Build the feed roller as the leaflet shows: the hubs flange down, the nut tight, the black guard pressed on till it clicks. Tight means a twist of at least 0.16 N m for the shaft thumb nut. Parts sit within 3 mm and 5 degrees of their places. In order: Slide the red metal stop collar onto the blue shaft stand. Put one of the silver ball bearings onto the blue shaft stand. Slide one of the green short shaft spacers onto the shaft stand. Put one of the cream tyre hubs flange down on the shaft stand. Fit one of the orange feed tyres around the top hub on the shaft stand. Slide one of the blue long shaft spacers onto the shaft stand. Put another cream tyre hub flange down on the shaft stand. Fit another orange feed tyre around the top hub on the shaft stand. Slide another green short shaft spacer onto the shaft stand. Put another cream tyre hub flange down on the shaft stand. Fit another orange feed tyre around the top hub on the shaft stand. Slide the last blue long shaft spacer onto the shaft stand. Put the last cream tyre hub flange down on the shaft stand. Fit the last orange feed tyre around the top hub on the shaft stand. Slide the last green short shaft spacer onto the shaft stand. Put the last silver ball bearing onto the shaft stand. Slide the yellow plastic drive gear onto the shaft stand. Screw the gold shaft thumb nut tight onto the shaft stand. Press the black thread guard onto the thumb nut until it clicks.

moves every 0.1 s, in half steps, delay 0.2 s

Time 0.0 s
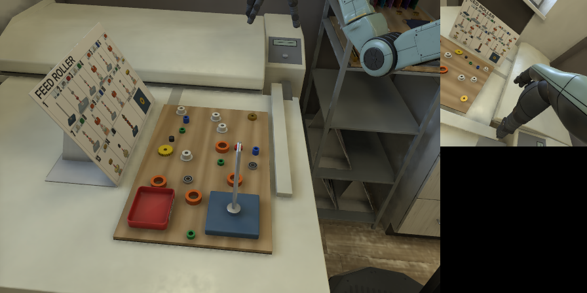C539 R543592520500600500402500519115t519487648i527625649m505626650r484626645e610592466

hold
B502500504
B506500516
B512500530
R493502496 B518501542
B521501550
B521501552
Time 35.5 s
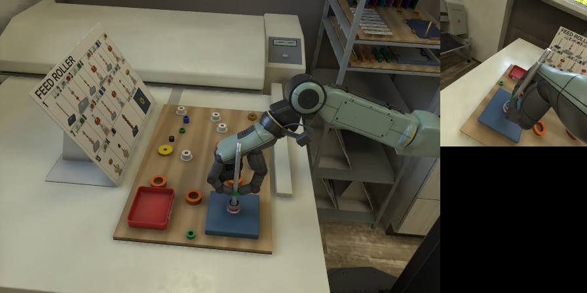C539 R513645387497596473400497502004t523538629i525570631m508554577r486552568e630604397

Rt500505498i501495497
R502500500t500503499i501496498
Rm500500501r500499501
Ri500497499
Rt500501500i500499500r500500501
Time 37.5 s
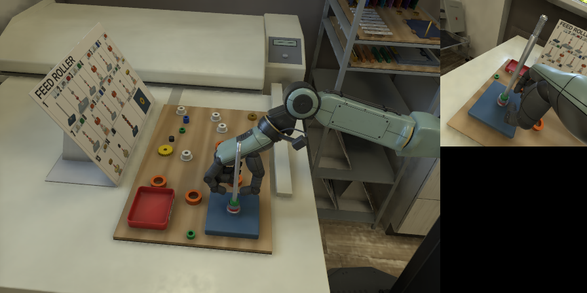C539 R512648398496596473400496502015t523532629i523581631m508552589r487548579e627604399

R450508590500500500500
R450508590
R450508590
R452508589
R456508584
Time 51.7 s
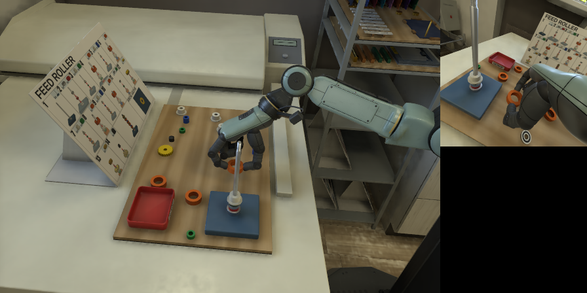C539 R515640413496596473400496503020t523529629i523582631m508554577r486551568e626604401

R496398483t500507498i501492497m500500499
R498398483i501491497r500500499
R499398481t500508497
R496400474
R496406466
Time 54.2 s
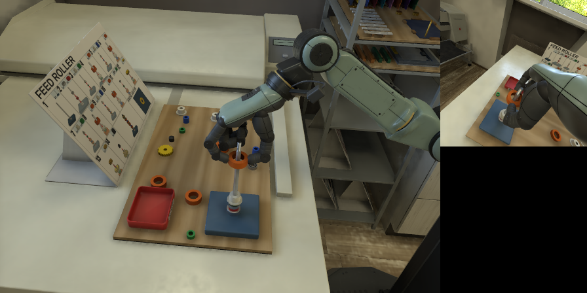C539 R514623387497596472400497502020t522529629i523582631m508554577r486552568e625603398

R500578500t500507498i501491497
R502556500t500508498
R502534500
R500522500t500506498i501492497
R500518500t500504498i501495498
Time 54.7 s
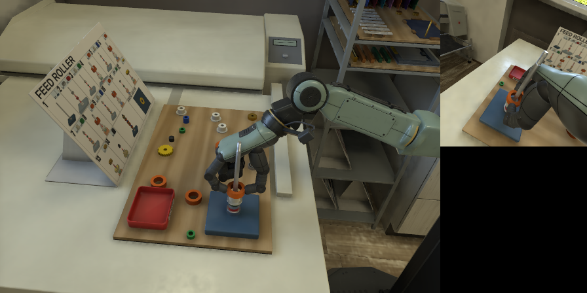C539 R514641387497596472400497502019t522529629i523582631m508554576r486552567e630604397

R500516500t500503499i501496499
R502520500i501495499
R500514500
Rr500500501
Rm500500501
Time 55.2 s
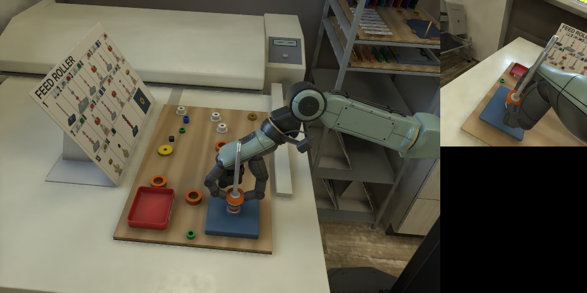C539 R514645387496596472400497502020t523529629i523583631m508554576r486552567e631604397

hold
hold
Rt500502499i501496499
Rt500501500i500499500
Rt500499500i500501500
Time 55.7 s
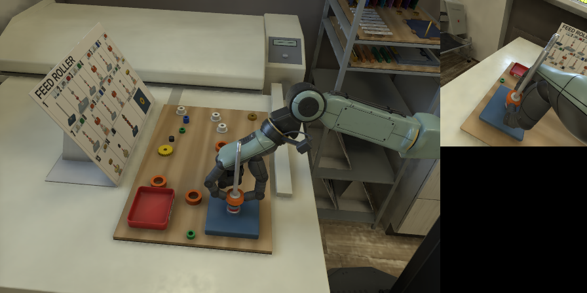C539 R514645387496596472400497502020t522529629i523583631m508554577r486552568e631604397

hold
Rt500499500i500501500
Rt500499500
Rt500496500i500503499
Rt499493501i499507499m500499503r500499503
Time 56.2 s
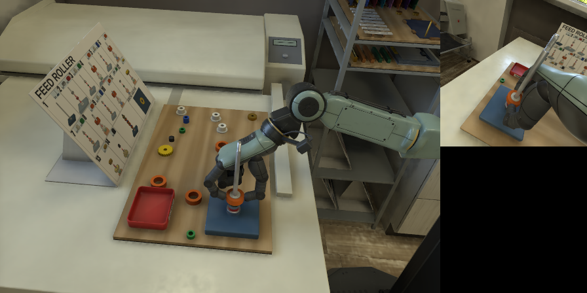C539 R514645387496596472400497502022t522528629i523585631m508554577r486552568e631604397

Rt499495500i499505499m500499507r500498507
Rm500500507r500497508
R500500502t500500499m500500507r500498507
R501496521m500500506r500499505
R504492542
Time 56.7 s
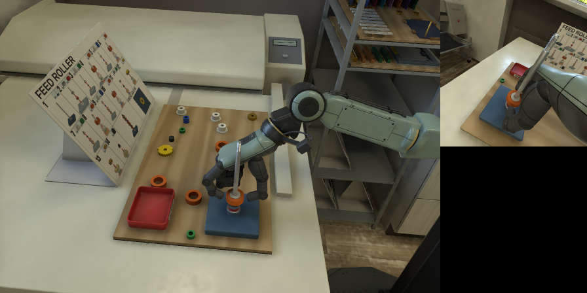C539 R514645387496596472400497502031t521522629i522590630m508553584r487549576e631604397

R510494567500496500500m499500503
R519500587500490500500t500502500i500498500r500500501
R528508598500484500500t500506500i500495500
R534514602500478500500t500509500i501491500
R536516602502474500500t500507500i500497500
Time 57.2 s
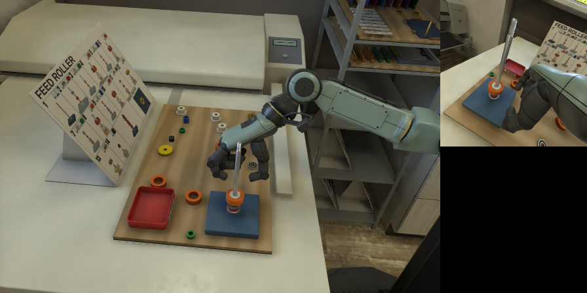C539 R518645407498596472400496495027t522524629i522588630m507553589r487548580e629604400

R536516600502472499500t500501499i500498499m500500499r500500499
R536516600500472498500t500497500i500499500m501500500r500500501
R534516602500474498500t501500500i500496500r500500501
R533516595500480498500t500503501m500500501r500500501
R530514584501486496500t500504500i500497500
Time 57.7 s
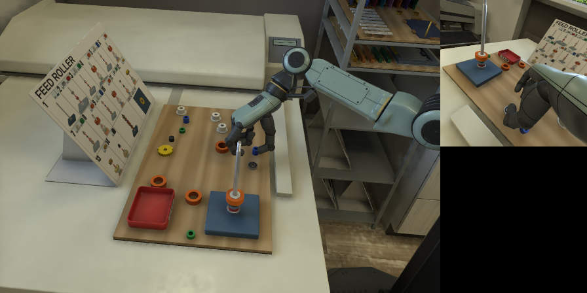C539 R527649435504596472405495470020t522528629i523582630m508553589r487548580e620602411

R523510564503492497500t500501500i500500501r500500499
R516506543t500502498i500497499m500500499r500500498
R509504521t500499500i500499500m500499500r500500499
Rt500501500
R498500500500500500500t500503500i500497500m500500499
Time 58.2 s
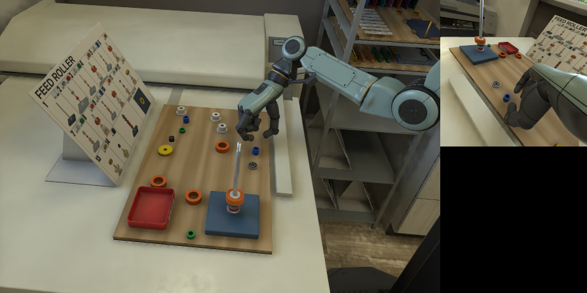C539 R533652451507596473407496464014t522532628i523579630m508553589r487548579e615599420

Rt500501500i500500501m500501500r500500501
Rt500501500i500499500
R500500498i500501500m500500501
R497506489i500501500
R493512480
R491516473
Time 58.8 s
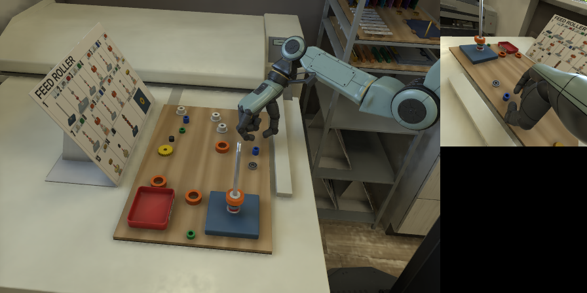C539 R533652450507596473407496464013t522533628i523578630m508553589r487548580e615599420

R489516472
R492520482
R498524493
R500524500
R500518502
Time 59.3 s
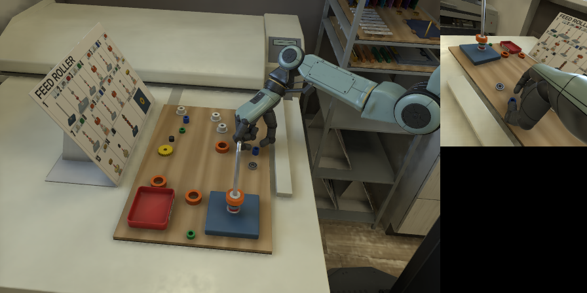C539 R531657444507596473407497464013t522533628i523579631m508552590r487548580e616600417

hold
R500502500
Rt500501500i500498500
Rt500505500i500495500
hold
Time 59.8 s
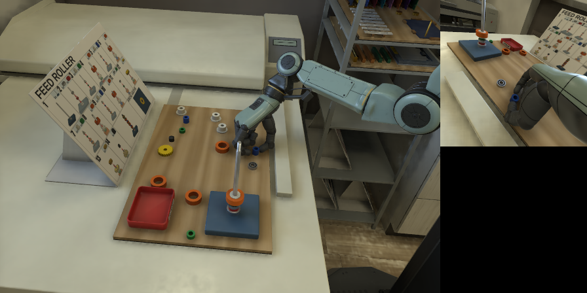C539 R531660445507596473407496464012t522534628i523578631m508552590r487548580e616600417

Ri501495500
Ri501495500
Rt500501500i501495500
Rt500498500i500499499
Rt500501499i500497498m500500498r500500498
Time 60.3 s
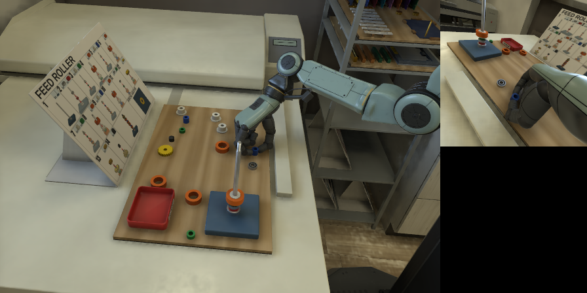C539 R530660445507596473407496464005t522538629i524572631m508552589r487548580e616600417

Rt501505497i501495496m500500496r500500496
Rt501506497
Rt501507498i501494498m500500496r500500496
Rt500505499m500500496r500500497
Rt500503500i500497500m500500496r500500497
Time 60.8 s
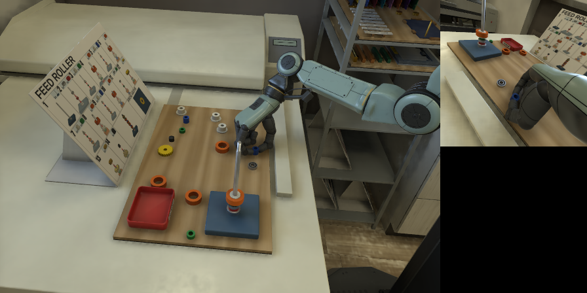C539 R531660445507596473407496464004t523539628i524571630m508552585r487548575e616600417

Rt500502499m500500496r500501497
Rt500502499m500500496r500501497
R500496500m500501497
R500482500r500501498
R499466498
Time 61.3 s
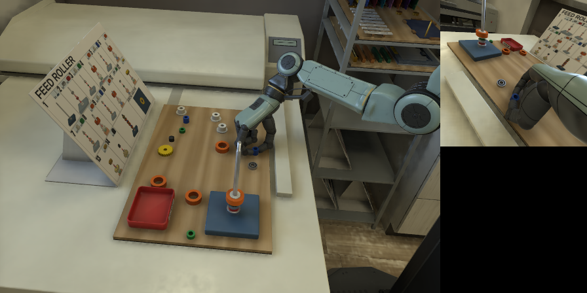C539 R531660445507596473407496464005t522538628i524571631m508553579r487549571e616600417

R492450483500502500500
R482438466500504500500
R474432450500506500500
R468432438498510500500t500504499i501496498m500500499r500501499
R465434435498514500500
